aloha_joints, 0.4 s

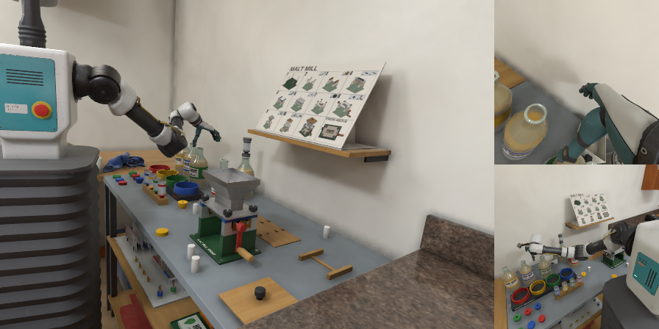R joints 26 44 81 4 -77 60, 503 -633 212, 19 -13 -97, 38 -90 19, 96, tips 15 -21 118, 21 115 119, 4 116 120, -12 116 116, -28 113 96. Torso joints 418. Base. Camera -1089 -269 471, 91 -35 -22, -34 -94 8
[0.453, 0.775, 1.406, 0.069, -1.349, 1.041, 1.00, 0.015, -0.021, 0.118, 0.021, 0.115, 0.119, 0.004, 0.116, 0.120, -0.012, 0.116, 0.116, -0.028, 0.113, 0.096, 0.418, 0.000, 0.000, 0.000]

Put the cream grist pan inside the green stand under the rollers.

[0.295, 0.936, 1.269, 0.212, -1.168, 1.128, 0.99, 0.016, -0.022, 0.118, 0.021, 0.115, 0.119, 0.004, 0.116, 0.119, -0.013, 0.117, 0.116, -0.028, 0.113, 0.096, 0.418, 0.000, 0.000, 0.000]
